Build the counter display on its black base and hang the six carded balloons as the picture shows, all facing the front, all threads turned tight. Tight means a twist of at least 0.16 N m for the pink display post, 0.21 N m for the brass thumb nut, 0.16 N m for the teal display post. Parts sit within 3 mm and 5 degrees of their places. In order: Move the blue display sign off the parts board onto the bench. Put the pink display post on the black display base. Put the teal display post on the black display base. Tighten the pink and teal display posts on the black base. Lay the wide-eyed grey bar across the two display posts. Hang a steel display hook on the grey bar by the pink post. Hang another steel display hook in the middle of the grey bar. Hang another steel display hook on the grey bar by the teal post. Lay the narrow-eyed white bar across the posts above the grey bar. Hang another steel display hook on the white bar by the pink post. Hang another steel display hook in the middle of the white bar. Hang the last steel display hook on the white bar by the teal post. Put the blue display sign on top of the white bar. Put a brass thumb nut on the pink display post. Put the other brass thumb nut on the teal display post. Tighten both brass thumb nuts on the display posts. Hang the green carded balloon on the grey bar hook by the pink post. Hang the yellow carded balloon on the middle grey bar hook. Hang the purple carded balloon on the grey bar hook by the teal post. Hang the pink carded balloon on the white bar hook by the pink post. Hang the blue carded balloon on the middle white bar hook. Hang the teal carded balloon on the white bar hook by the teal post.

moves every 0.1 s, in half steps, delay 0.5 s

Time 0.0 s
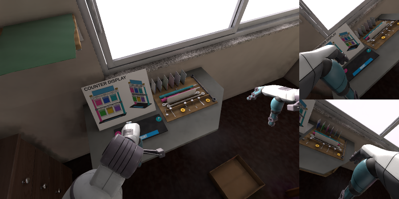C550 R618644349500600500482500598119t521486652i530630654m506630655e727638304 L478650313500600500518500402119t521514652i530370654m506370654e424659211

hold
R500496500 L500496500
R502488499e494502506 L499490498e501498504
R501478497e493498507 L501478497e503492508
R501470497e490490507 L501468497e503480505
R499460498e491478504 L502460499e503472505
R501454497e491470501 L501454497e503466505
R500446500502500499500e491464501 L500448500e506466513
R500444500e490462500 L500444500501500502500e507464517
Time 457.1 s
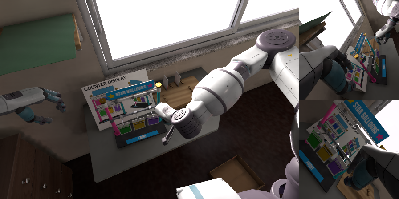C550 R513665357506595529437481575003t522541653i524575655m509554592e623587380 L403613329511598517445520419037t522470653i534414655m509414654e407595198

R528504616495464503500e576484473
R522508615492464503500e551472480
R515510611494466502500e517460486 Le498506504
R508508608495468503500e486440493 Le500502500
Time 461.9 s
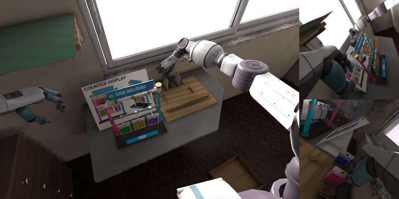C550 R516686460485599503406487467000t521547654i525565655m509554592e606619378 L403613329511598516445520419037t522470653i534414655m509414654e407595198

hold
Rm500500496
R501498497
R505492482500506500500i500497498m500500496
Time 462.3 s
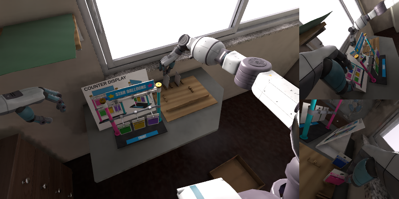C550 R516680460485599503406487467000t521547654i525564655m509554587e608615379 L403613329511598516445520419037t522470653i534414655m509414654e407595198

R510486462500512500500
R520480443500518500500t502511497m500501498
R524476428498520501500e635466500
R523472419498522504500e629458495
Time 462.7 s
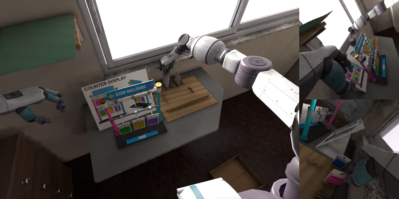C550 R516680460485599503406487467000t521547654i525564655m509554582e608615379 L403613329511598516445520419037t522470653i534414655m509414654e407595198

R522468408498526504500m500502499e624446487
R522464396498530504500e617432481
R518458391498532504500e596412478
R517462390497530502500
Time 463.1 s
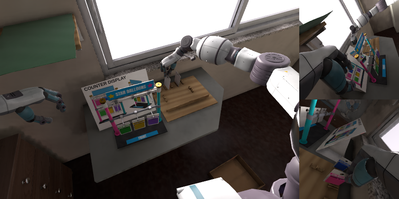C550 R519676450486599505403488478000t521547654i525564655m509554580e632610380 L403613329511598516445520419037t522470653i534414655m509414654e407595198

R511456398498528504500
R507462403497526502500e525376473 Le500502500
R502466417498524501500e497366473
R498468429498522501500
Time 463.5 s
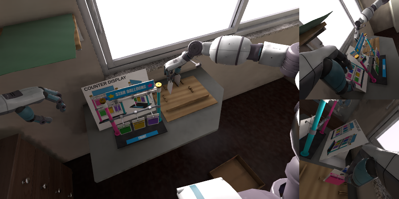C550 R524670430486599507401486498000t521548654i525564655m509556579e654596377 L403613329511598516445520419037t522470653i534414655m509414654e407595198

R500476435497520499500e487416477
R499474433497518499500e514472485
R496470426497522499500e539532498
R492460416498528501500
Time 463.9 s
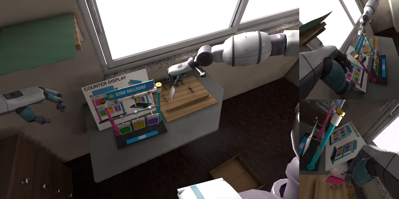C550 R526662411486599510403485517000t521548654i525564655m509556579e660570371 L403613329511598516445520419037t522470653i534414655m509414654e407595198

R485454409499532503500
R473450403499534503500t503511496i500497498
R462452400499536503500e456490513
R456454402500536500500e426472516
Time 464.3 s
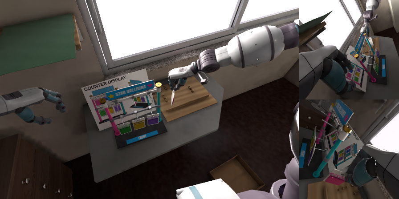C550 R525656396488599510406485531000t521548654i525564655m509556579e663563368 L403613329511598516445520419037t522470653i534414655m509414654e407595198

R447456408500536500500e396456514
R438460412500538500500e372452514
R426462419500538500500e347450506
R416468426500540500500e333452499
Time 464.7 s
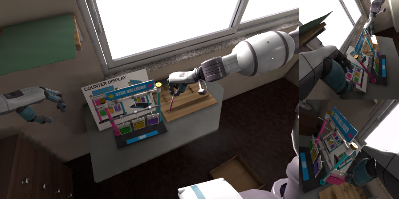C550 R521646377488598513417483553000t521547653i525564655m509556579e661566370 L403613329511598516445520419037t522470653i534414655m509414654e407595198

R406476436500540500500e324460489
R398484446500540500500e321470478 Le499494498
R392494462499540498500e323484470
R388502474502540499500
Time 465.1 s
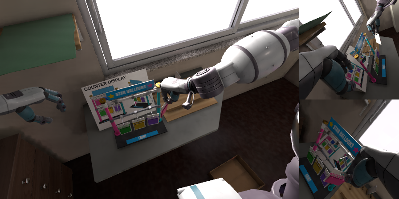C550 R510638360490598516434482573000t521547653i525564655m509556579e638557372 L403613329511598516444520419037t522470653i534414655m509414654e407595198

R386512485502538499500e342552476
R387522494502536499500e361600490
R407526502500528500500e388596488
R432522507501520502500e422550480
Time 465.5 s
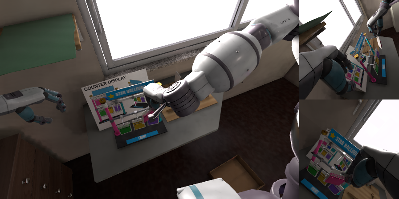C550 R490634349494598517457482589000t521547653i525564655m509556579e603551369 L403613329511598516445520419037t522470653i534414655m509414654e407594198

R460512505503512501500
R479506502503506501500
hold
hold
